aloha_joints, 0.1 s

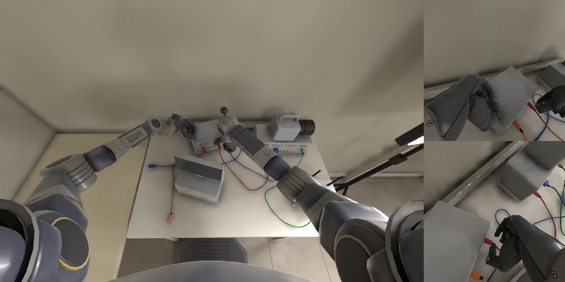R joints 7 39 -55 58 20 -78 123, 549 -42 72, 11 53 -84, 20 -84 -51, 12, tips 17 28 106, 18 66 108, 7 44 74, -10 40 66, -21 39 59. L joints 36 54 -93 51 109 -30 -1, 594 85 107, -16 -66 -74, -99 11 11, 4, tips 17 -33 106, 18 -60 107, 6 -44 74, -10 -40 66, -22 -39 60. Torso joints 778. Base. Head 0 56. Camera 98 2 778, 56 0 -83, 0 -100 0
[0.622, 0.941, -1.621, 0.898, 1.896, -0.520, -0.014, 0.04, 0.017, -0.033, 0.106, 0.018, -0.060, 0.107, 0.006, -0.044, 0.074, -0.010, -0.040, 0.066, -0.022, -0.039, 0.060, 0.123, 0.689, -0.953, 1.018, 0.356, -1.366, 2.141, 0.12, 0.017, 0.028, 0.106, 0.018, 0.066, 0.108, 0.007, 0.044, 0.074, -0.010, 0.040, 0.066, -0.021, 0.039, 0.059, 0.778, 0.000, 0.000, 0.000, 0.002, 0.978]

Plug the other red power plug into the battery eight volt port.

[0.588, 0.933, -1.607, 0.852, 1.910, -0.545, -0.032, 0.14, 0.017, -0.033, 0.106, 0.013, -0.078, 0.114, 0.006, -0.044, 0.075, -0.011, -0.041, 0.066, -0.021, -0.039, 0.060, 0.141, 0.688, -0.956, 1.030, 0.353, -1.363, 2.115, 0.12, 0.017, 0.028, 0.106, 0.018, 0.066, 0.108, 0.007, 0.044, 0.074, -0.010, 0.040, 0.066, -0.021, 0.039, 0.059, 0.777, 0.000, 0.000, 0.000, 0.001, 0.977]
